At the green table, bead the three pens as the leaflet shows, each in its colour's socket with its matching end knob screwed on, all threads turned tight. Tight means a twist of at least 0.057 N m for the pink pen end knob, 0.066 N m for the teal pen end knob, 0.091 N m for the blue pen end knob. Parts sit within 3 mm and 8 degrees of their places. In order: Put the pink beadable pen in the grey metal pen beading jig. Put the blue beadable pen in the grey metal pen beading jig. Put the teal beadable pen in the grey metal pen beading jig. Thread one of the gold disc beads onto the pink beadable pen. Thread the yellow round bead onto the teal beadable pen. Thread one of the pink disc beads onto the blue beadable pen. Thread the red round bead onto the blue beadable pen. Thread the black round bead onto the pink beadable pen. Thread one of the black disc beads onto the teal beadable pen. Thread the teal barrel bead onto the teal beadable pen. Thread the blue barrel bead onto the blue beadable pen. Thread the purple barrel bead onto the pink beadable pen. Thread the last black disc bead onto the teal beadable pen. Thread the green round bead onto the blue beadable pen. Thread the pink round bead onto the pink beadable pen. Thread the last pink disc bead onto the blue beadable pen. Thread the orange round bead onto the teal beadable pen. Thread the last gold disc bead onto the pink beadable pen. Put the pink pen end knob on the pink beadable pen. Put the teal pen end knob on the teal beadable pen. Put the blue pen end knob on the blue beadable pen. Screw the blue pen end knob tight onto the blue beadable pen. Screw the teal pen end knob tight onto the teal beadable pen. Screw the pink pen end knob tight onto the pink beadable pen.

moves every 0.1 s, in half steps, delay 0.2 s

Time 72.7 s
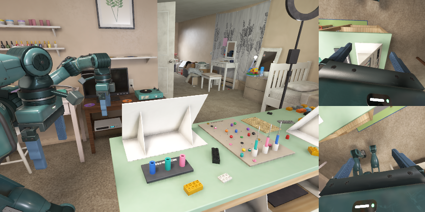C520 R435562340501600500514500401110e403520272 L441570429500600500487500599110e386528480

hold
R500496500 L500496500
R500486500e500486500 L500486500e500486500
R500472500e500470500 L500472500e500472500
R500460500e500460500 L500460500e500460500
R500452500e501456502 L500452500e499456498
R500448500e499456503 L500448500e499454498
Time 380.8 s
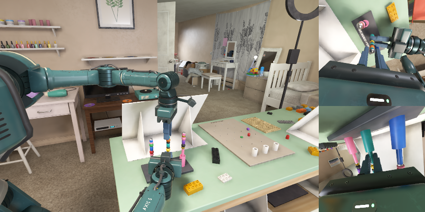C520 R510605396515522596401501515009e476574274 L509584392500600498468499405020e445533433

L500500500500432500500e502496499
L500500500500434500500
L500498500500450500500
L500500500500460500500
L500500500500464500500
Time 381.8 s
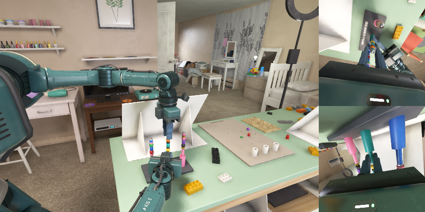C520 R510605396515522596401501515009e476574274 L509584392501600499546499411020e445534433

L499500498500446500500
L500498500500460500500
L500500500500464500500
L500500500500464500500
L500500500500458500500
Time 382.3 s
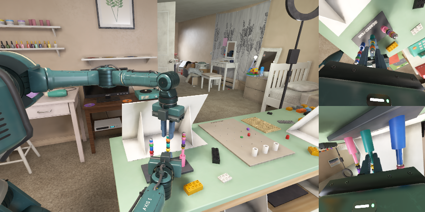C520 R510605396515522596401501515009e476574274 L509584392500600499587499451020e445534433

L500500500500432500500
L500500500500404500500
L500500500500390500500e500500500
L500500500500388500500
L500500500500388500500
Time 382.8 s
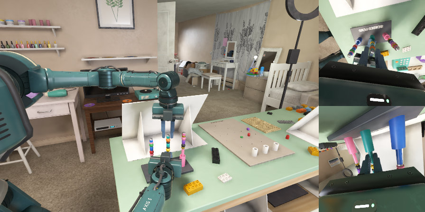C520 R510605396515522596401501515009e476574274 L509584392500600499599500513020e445535432

L500500500500388500500
L500500500500388500500e500502500
L500500500498392501500
L500500500500418500500
L500500500500446500500
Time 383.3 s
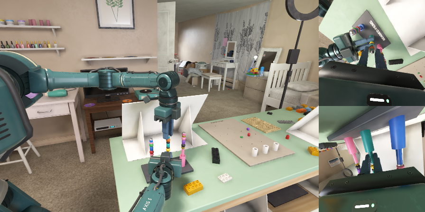C520 R510605396515522596401501515009e476574274 L509584392500600499540501592020e445536432

L499500498500460500500
L498500501500462500500
L498500501500464500500
L501500502500464500500
L500500500500464500500
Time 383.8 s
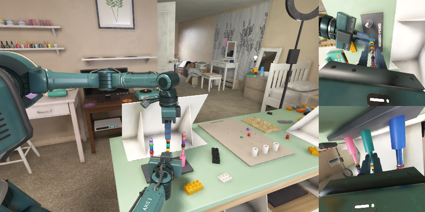C520 R510605396515522596401501515009e476574274 L509584392500600499492501600020e445537432

L500500500500462500500
L500500500500462500500e502496499
L500500500500464500500
L500498500500464500500
L500500500500458500500
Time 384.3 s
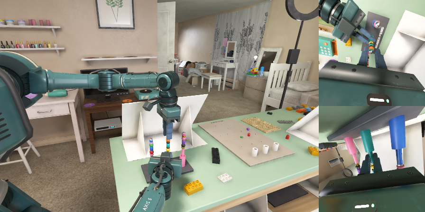C520 R510605396515522596401501515009e476574274 L509584392500600499459501591020e445537432

L502500499500432500500
L500500500500410500500
L500500500500512500500
hold
hold
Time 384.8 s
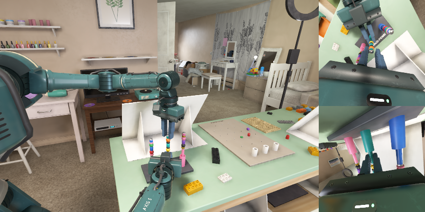C520 R510605396515522596401501515009e476574274 L509583392500600499419501558020e445539431

hold
hold
L500500500500500500480
hold
hold
hold
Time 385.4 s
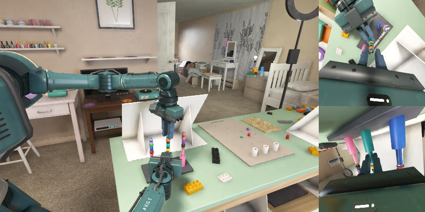C520 R510605396515522596401501515009e476573274 L509583392500600499435501576013e445538431

L498500501500502500500
L498500501500522500500
L498500501500548500500
L500500500501578502500e499486503
L500500500501598502500
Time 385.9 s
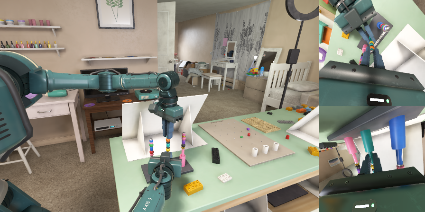C520 R510605396515522596401501515009e476573274 L509583392501600499444501583012e445538432

L500500500500608500500
L498500501500612500500
L500500500500612500500
L500500500501612502500
L500500500501612502500e502490499
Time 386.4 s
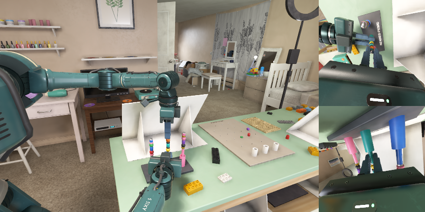C520 R510605396515522596401501515009e476574274 L509583392501600499543501590012e445536432

L499500498500612500500
L499500498500610500500
L499500498500612500500
L497500499500612500500
L497500499501612502500e499488503
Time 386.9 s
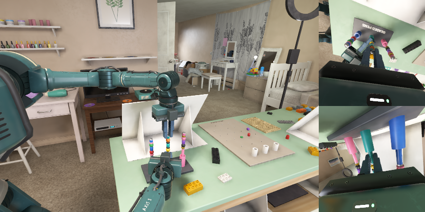C520 R509605396515522597401501515009e476574274 L509583392501600499598499520012e445535432

L497500499501612502500
L497500499499612503500
L497500499499610503500
L497500499501610502500
L497500499501612502500
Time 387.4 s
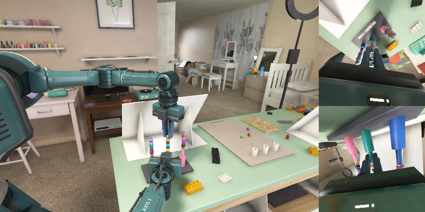C520 R509605396515522596401502515009e476574274 L509583392501600499567499426012e445533433

L497500499501610502500e500492500
L498500501501592502500
L498500501500572500510
L496500502500542500508
hold
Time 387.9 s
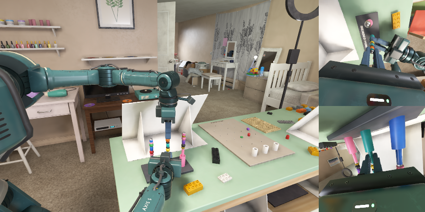C520 R509605396515522596401502515009e476574274 L509583392501600499481499402012e445532433

hold
L502500499501496502500
L500500500500466500500
L500500500500430500500
L500500500500404500500e500498500
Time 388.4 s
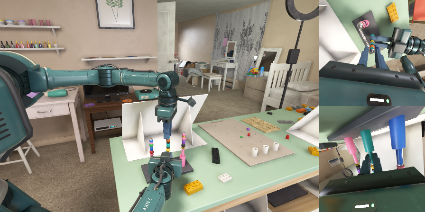C520 R510605396515522596401501515009e476574274 L509583392500600499473499404020e445533433

L502500499500392500500
L500500500500388500500
L500500500500388500500
L500500500500388500500
L499500498500388500500e500500500
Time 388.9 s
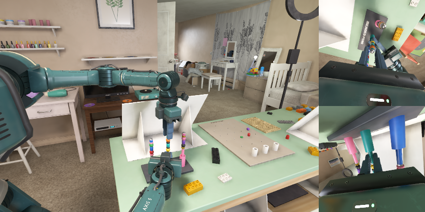C520 R510605396515522596401501515009e476574274 L509584392500600499560499420020e445534433

L500500500500388500500
L500498500500388500500
L500502500500386500500
L500502500500386500500e498502501
L500500500500388500500
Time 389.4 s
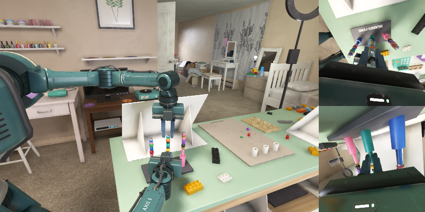C520 R510605396515522596401501515009e476574274 L509583392500600499599500511020e445535432

L500498500500388500500
L500500500500388500500
L500500500500388500500e498502501
L500500500500388500500
L500500500500386500500
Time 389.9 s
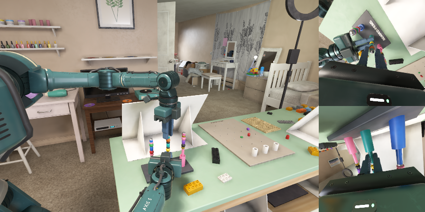C520 R510605396515522596401501515009e476574274 L509583392500600499540501592020e445536432

L500502500500386500500
L500500500500388500500
L500500500500388500500e498502501
L498500501500388500500
L500500500499386498500
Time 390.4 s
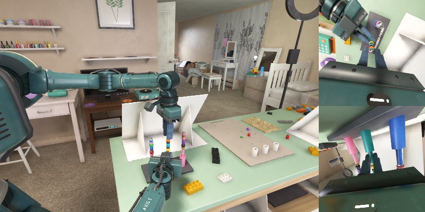C520 R510605396515522596401501515009e476574274 L509583392500600499441501581020e445538431

L500500500500386500500
L500500500500388500500
L500500500500390500500e498502501
L500500500500396500500
L500498500500406500500
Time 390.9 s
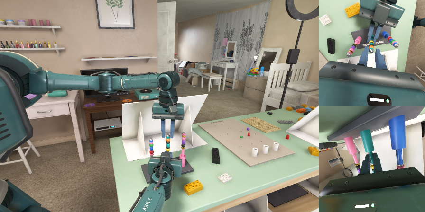C520 R510605396515522596401501515009e476574274 L509583392500600499401500490020e445540431

L499502498500442500500
L500500500500478500500
hold
hold
L500500500500502500480
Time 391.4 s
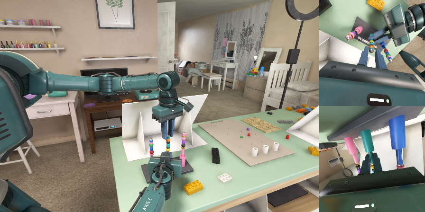C520 R510605396515522596401501515009e476574274 L509583392500600499421499439020e445541431

hold
L499500498500500500500
hold
L499500498500504500500
L500500500500534500500
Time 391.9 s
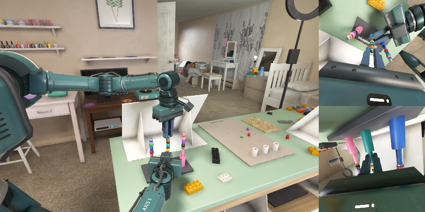C520 R509605396515522596401501515009e476574274 L509583392500600499421500439012e445541431

L500500500500570500500
L500500500500594500500
L497500499500606500500e500488504
L497500499500612500500
L497500499499612503500
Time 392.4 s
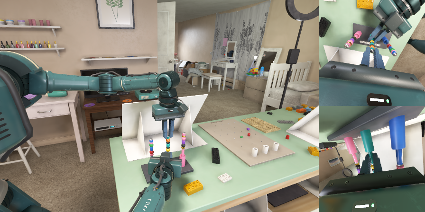C520 R509605396515522597401501515009e476574274 L509583392501600499401501489012e445540431

L497500499499612503500
L497500499501612502500
L497500499501612502500e501488502
L498500501501612502500
L498500501501614502500
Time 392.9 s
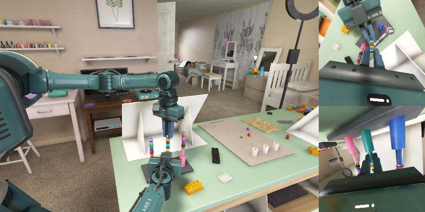C520 R509605396515521597401502515009e475574274 L509583392501600499440501580012e445538432

L496500502501614502500
L496500502501612502500
L496500502501612502500e501488502
L496500502501612502500
L497500503501612502500
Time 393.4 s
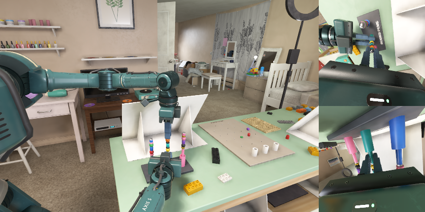C520 R509605396515522596401502515009e476574274 L509583391501600499548500588012e445536432

L497500503501612502500
L499500503501612502500
L499500503501612502500e502490499
L497500503501612502500
L497500503503612501500
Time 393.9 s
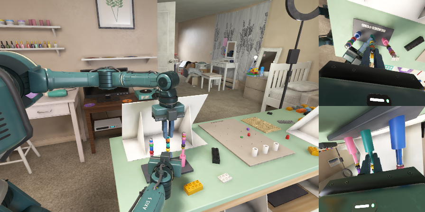C520 R510605396515523596401501515009e476573274 L509583391501600499599499513012e445535432

L499500503502612499500
L499500503501612502500
L499500503501612502500e499488503
L499500503500614500500
L499500503500612500500
